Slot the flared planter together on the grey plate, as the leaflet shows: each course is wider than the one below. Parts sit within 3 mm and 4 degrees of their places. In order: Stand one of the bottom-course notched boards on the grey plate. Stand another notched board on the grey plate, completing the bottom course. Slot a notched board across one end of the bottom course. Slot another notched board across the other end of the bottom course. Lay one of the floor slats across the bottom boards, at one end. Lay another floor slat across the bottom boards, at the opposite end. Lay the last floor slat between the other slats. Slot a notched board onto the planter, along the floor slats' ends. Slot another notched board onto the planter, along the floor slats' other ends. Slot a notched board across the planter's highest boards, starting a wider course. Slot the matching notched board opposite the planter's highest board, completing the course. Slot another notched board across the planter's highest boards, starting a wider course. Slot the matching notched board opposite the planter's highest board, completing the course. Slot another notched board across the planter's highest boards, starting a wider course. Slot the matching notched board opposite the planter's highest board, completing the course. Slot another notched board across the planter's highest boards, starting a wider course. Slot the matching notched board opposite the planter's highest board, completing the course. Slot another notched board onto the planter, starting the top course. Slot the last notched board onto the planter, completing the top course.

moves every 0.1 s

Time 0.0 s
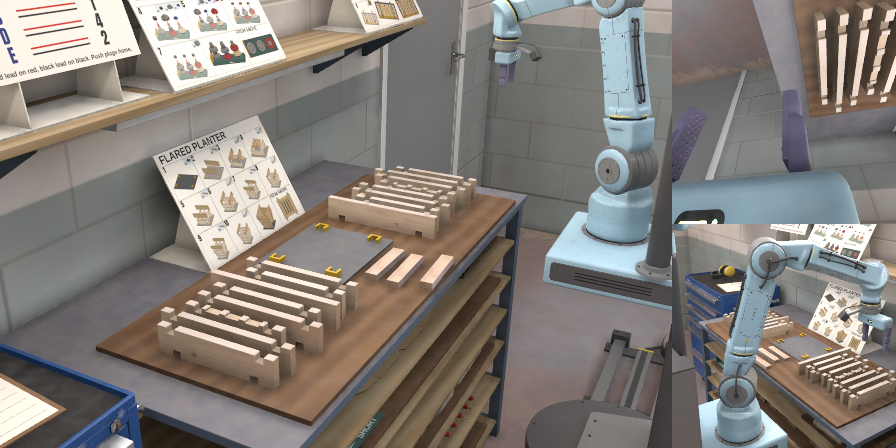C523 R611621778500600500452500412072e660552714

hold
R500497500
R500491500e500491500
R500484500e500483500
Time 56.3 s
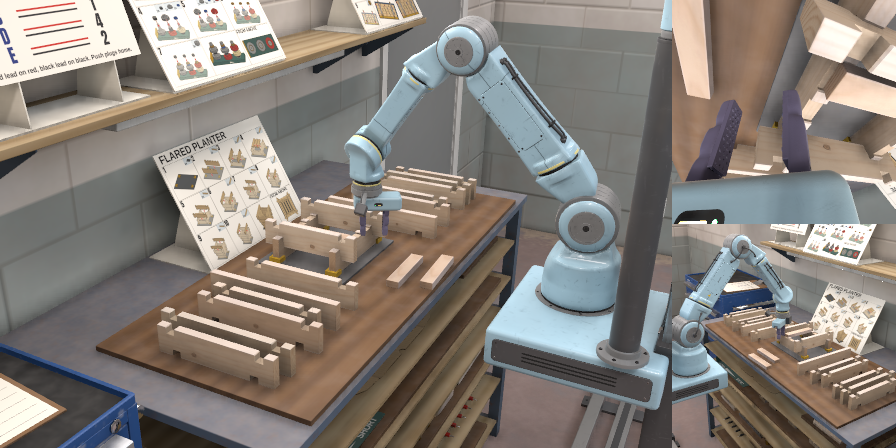C523 R513679653500600500400500498038e558566621

R519510495500519499500
R519510495500518500500
R519510496500518500500
R518512496500518500500
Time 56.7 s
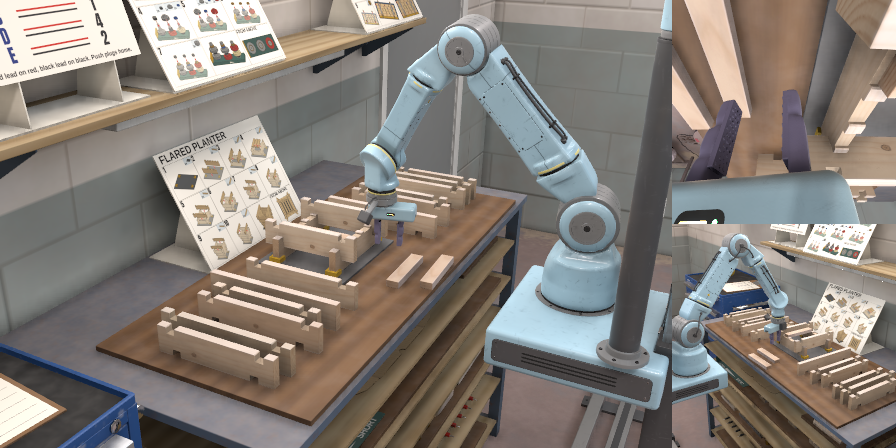C523 R522684651500600500403500526038e558566620

R514513496500516500500
R509511498500512500500
R504508499500508500500
hold
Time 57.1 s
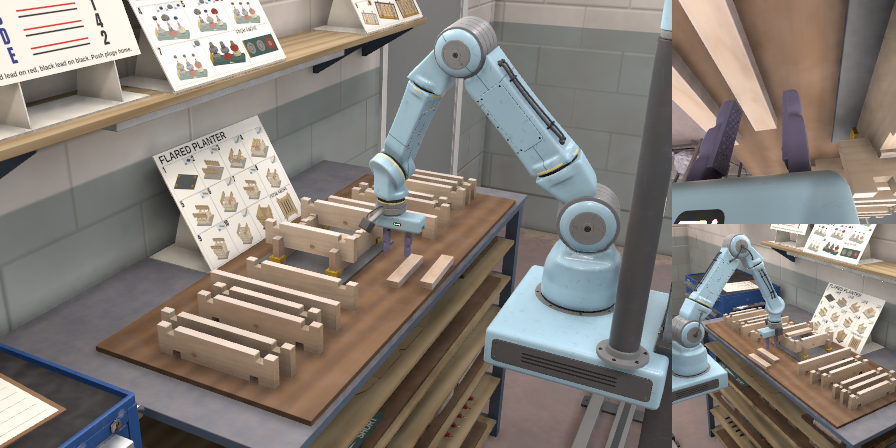C523 R526688650500600501410500544038e557567620

hold
R501500500
hold
R504502498
R510505495
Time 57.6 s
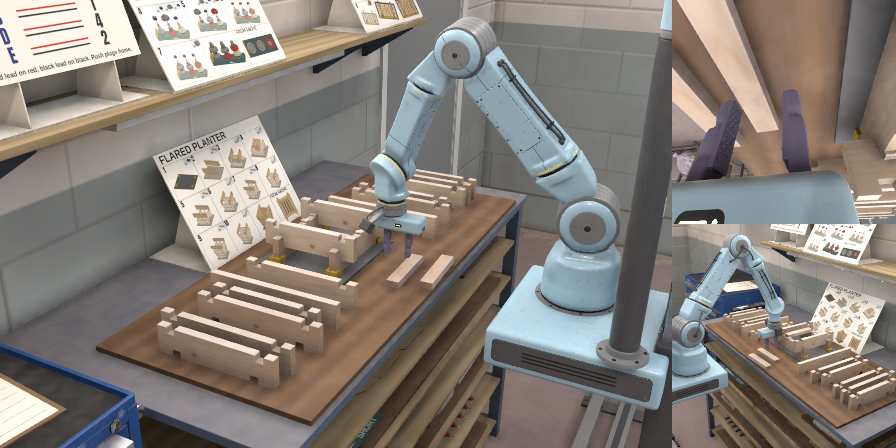C523 R527689649500600501410500544038e557567620

R512509494
R510512496
R506513498
R503513499
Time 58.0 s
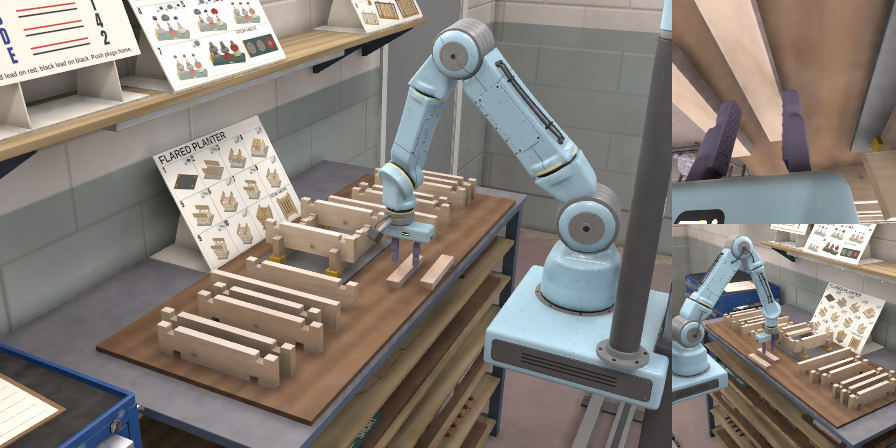C523 R531694647500600501410500544038e556568622

R502511499
R502508499
R502504499
hold
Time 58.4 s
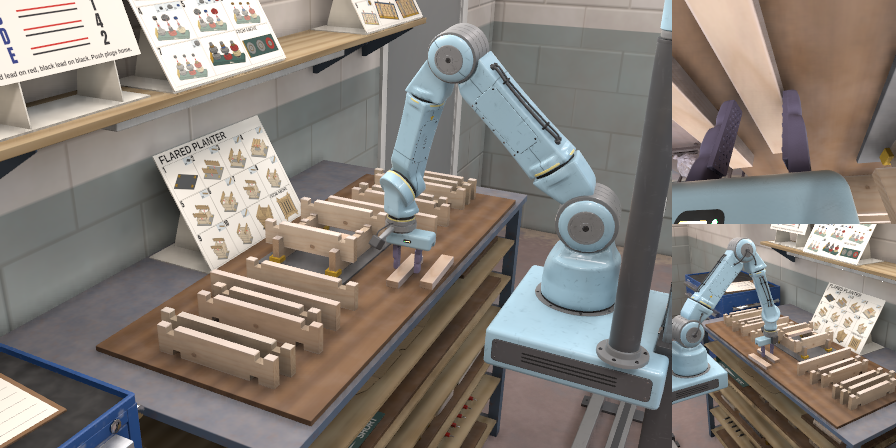C523 R532697647500600500410500544038e554570624

hold
R499500500500500499462
hold
R500500500
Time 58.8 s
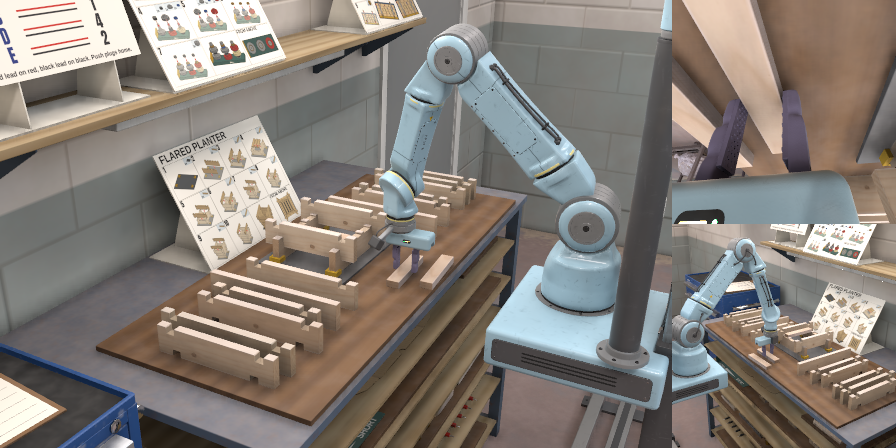C523 R531697647501600501410501544030e554570623

hold
hold
hold
hold
hold
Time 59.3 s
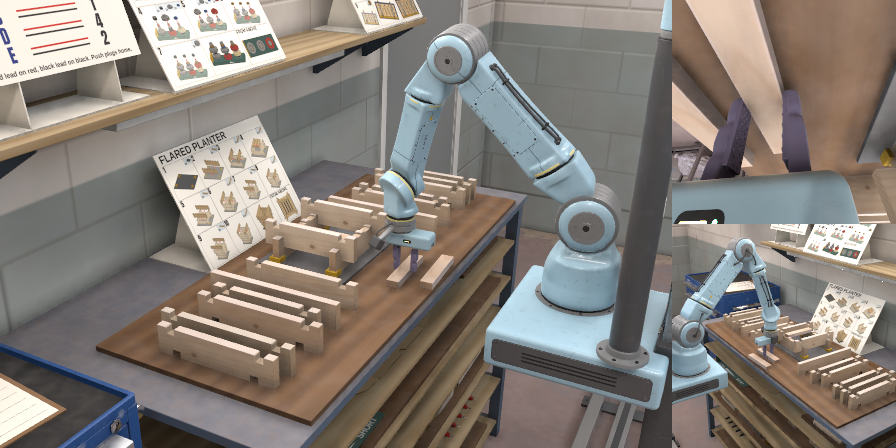C523 R532697647501600500410501544029e554570623

R500492500500505501500
R500483500500510501500
R500474500500514500500
R500470499499517499500
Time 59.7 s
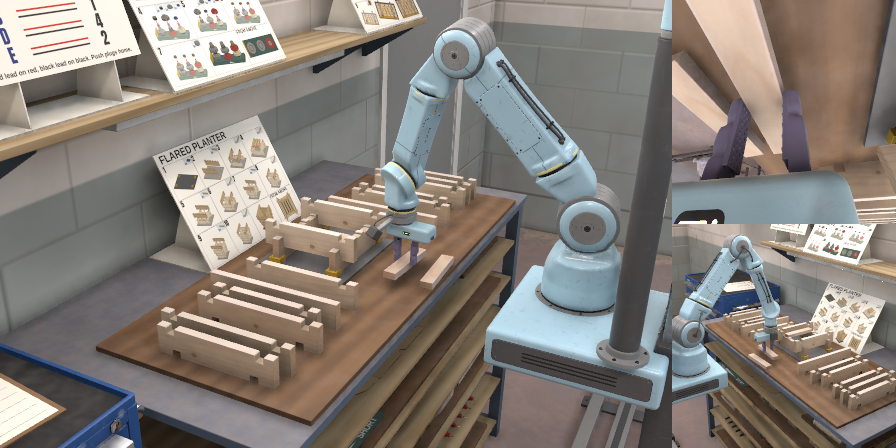C523 R532690647500600501417500556029e557566619

R499468500500518500500
R498468502500519500500
R495470506500519500500
R491472510500519500500
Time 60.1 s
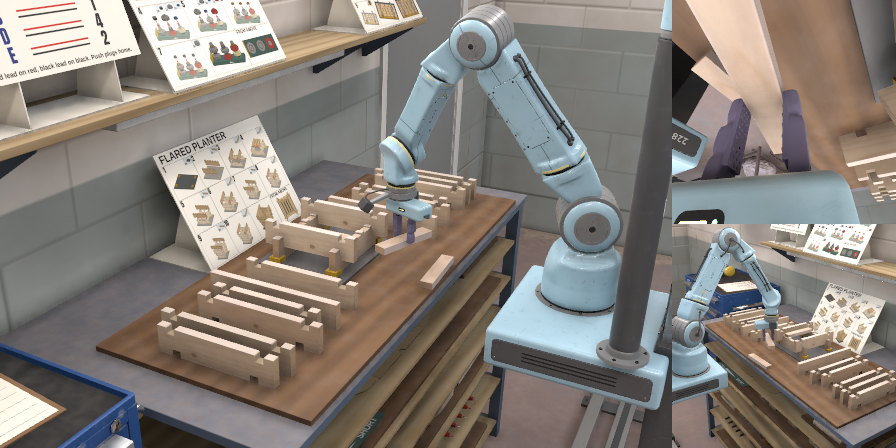C523 R531677648500600500436500577029e563560610

R486476515500518500500
R483479518500519500500
R481483521500519499500
R480486522500519500500
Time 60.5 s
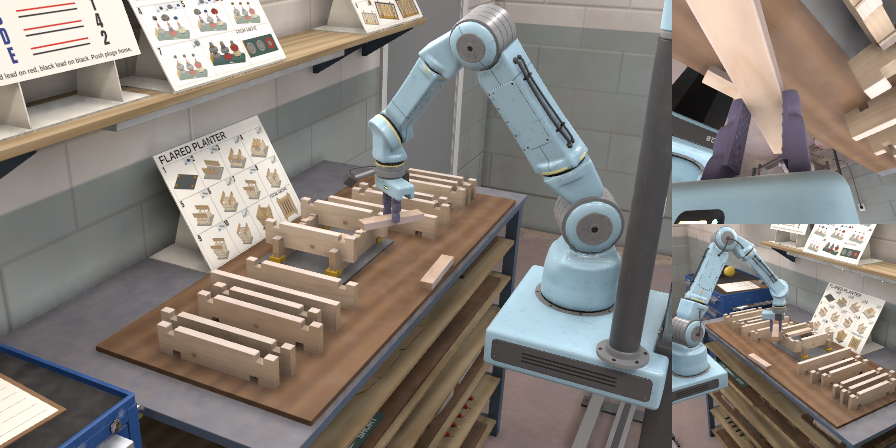C523 R524667655501600500460500592029e562561608

R479489523500518500500
R479490523500518500500
R479491522500518500500
R478491524501519500500
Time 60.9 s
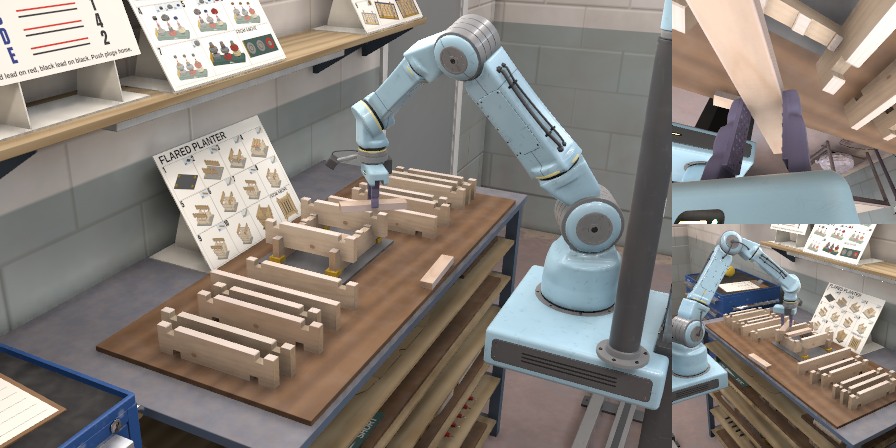C523 R515662665501600500487501599029e555566610

R478493524501519500500
R478495524500519500500
R478498524500518501500
R478502524501518501500
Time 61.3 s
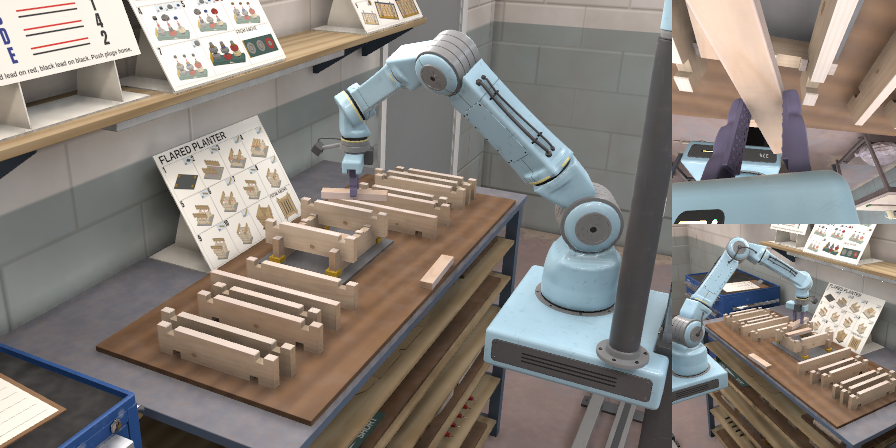C523 R505660676501600500515500599029e547574614

R480509522501518500500
R482517519500518500500
R487527514500516500500
R492534509500513500500
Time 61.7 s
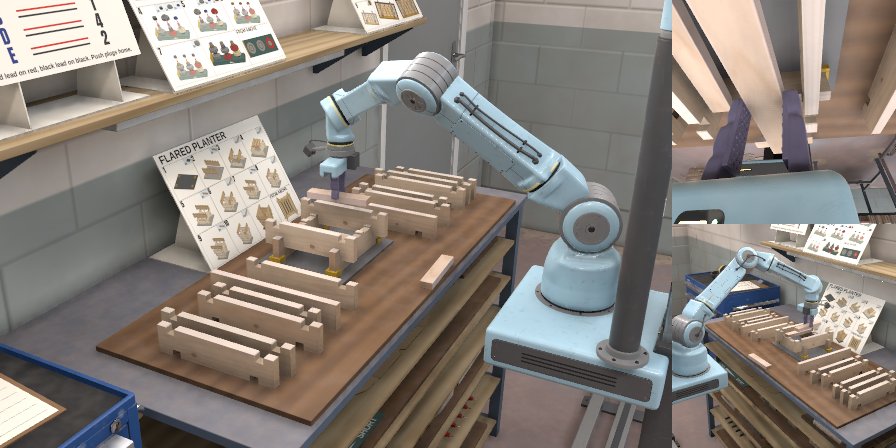C523 R498667684501600500541500591029e539586620

R496534504500508500500
R499528501
R501515500
hold
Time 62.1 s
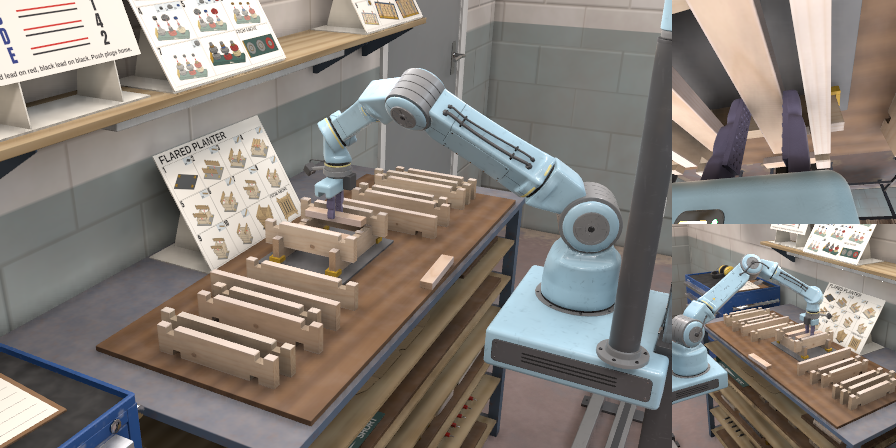C523 R497679685502600500547500588029e534593621

R500500500
hold
R500500500
R501502501
R502503503
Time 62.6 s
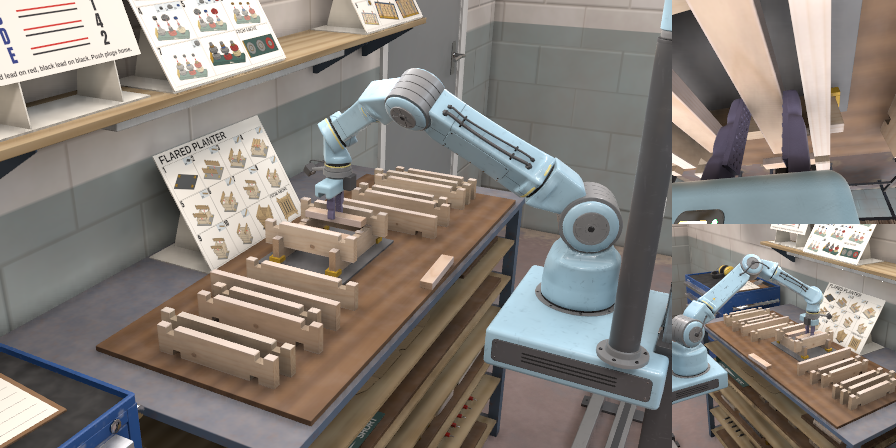C523 R497679685501600500547500588029e534593622

R501505503
R500505501
R500505500
R500504499
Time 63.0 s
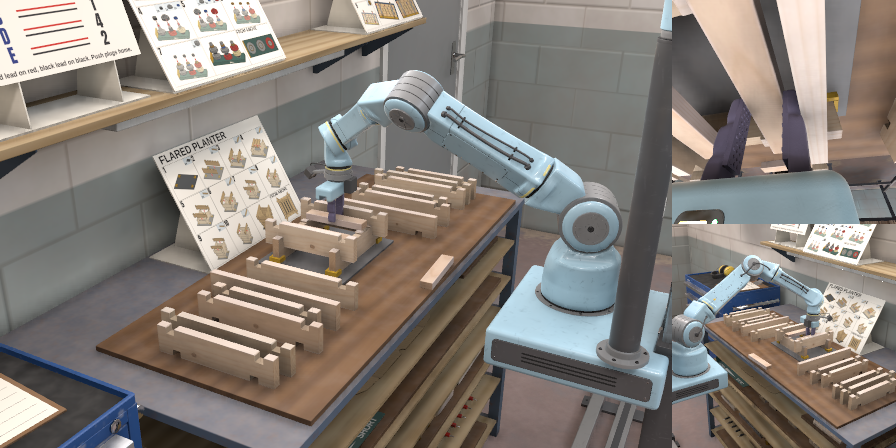C523 R497682686501600500547500588029e534594622

hold
hold
hold
R500500500500500500510
R500500500500500500505
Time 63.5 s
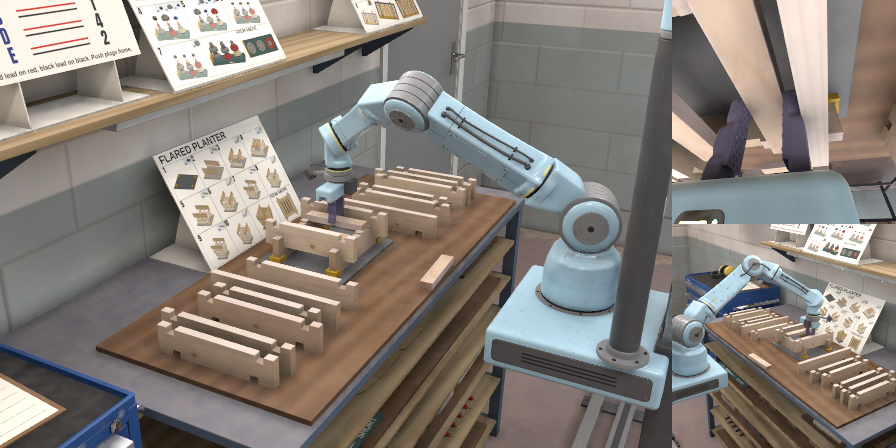C523 R497682686501600500547500588029e534594622

hold
hold
hold
R500498500
R500492500
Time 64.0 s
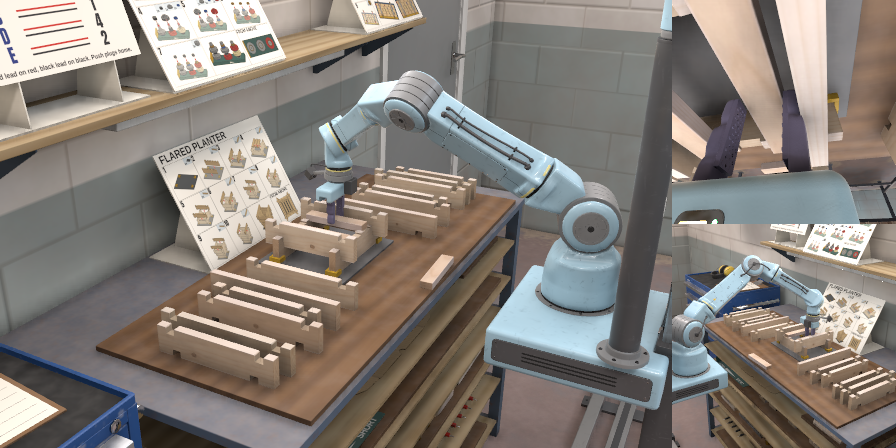C523 R497682686501600500547500588034e534594622

R499484499
R500481498500497500504
R501483498500493500500
R505484497500489500500
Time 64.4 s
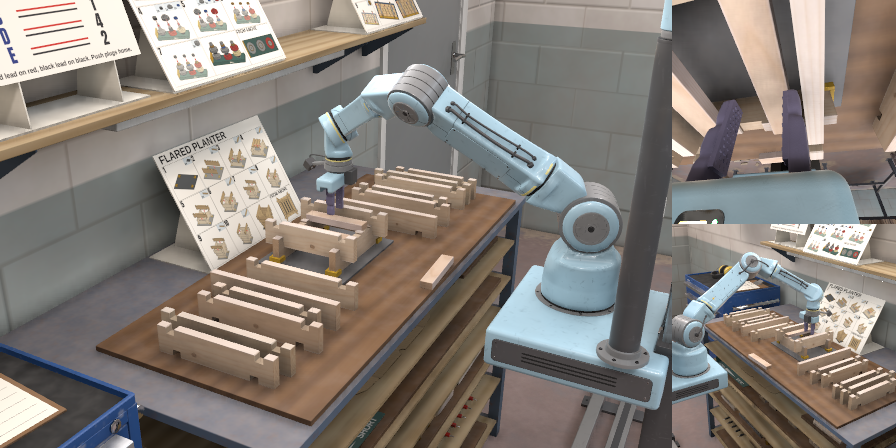C523 R497675685501600500542500591038e536590621

R510484493500485500500
R515487488500483500500e517476496
R518493486500483500500e517477495
R520499485500483500500
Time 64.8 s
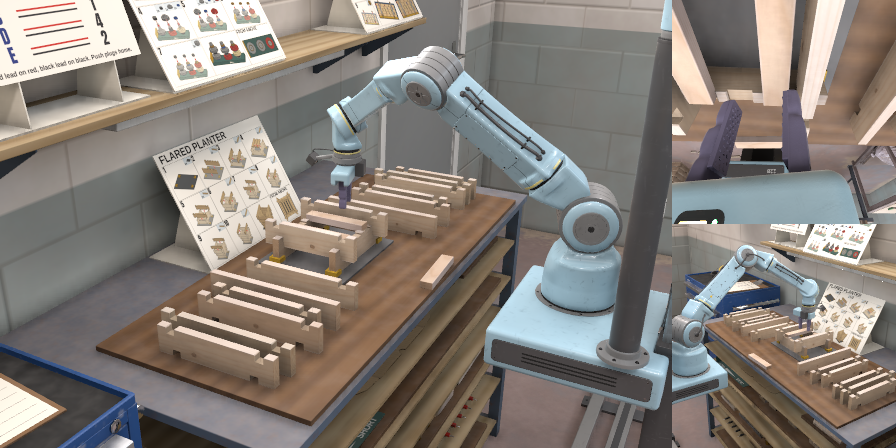C523 R503669681501600500520500598038e543581619

R520504484500482500500
R520506484500482500500
R520508485499483500500
R519509485499483500500
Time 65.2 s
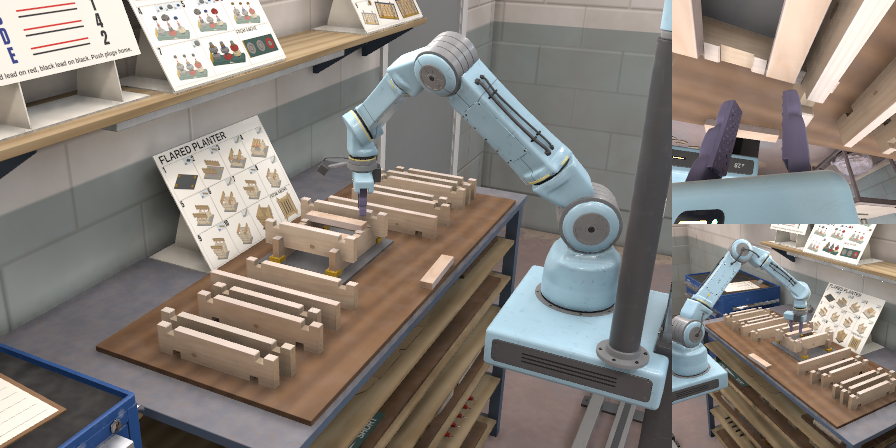C523 R512672674500600500493500600038e549574617

R519509485500482500500
R519509485500482499500
R519509485500483500500
R519510485500483500500
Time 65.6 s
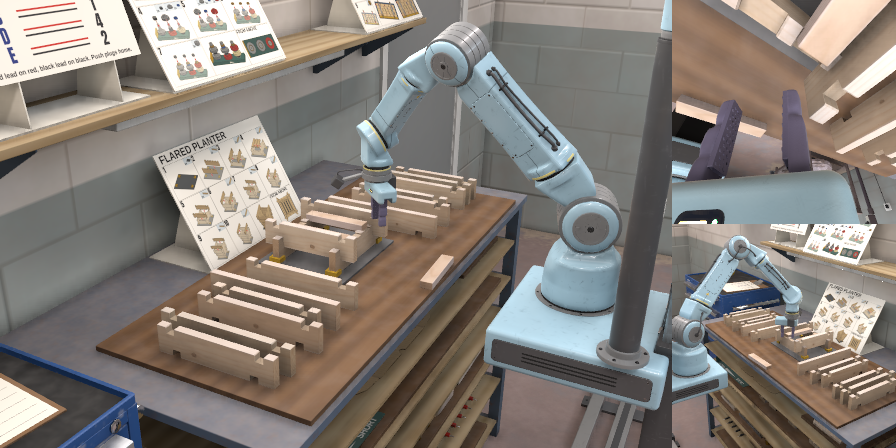C523 R520676667500600500467500594038e553569617

R519510485500482500500
R519510485500482500500
R519509486500483500500
R519509485500483500500
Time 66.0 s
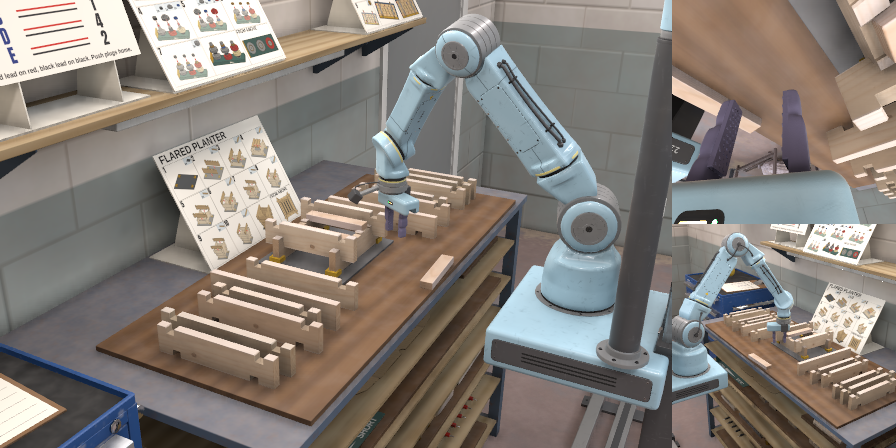C523 R528680661500600500443500582038e558565618

R518510485500483500500
R519510485500482499500
R519509486500483499500
R519509485500483500500
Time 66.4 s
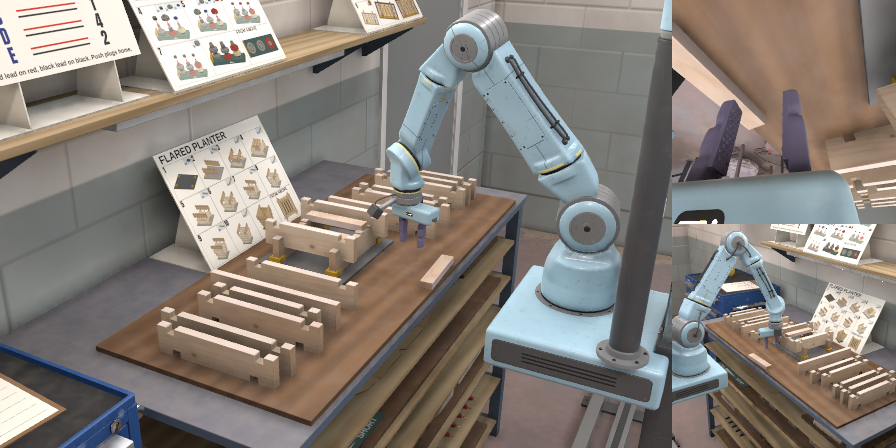C523 R536684654501600501423500564038e562563620

R519510486499483500500
R517509487499484500500
R513506490500488500500
R508504493500493500500
